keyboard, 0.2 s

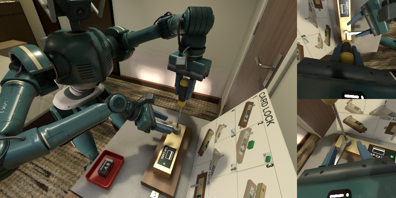R 71 407 392, 83 55 12, 14 1 -99, 58. L 115 269 397, -1 100 0, -75 -1 66, 29. Base. Camera 524, 1 59 80, 100 -1 0

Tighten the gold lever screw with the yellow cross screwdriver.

L> d1 s1 q26 x29
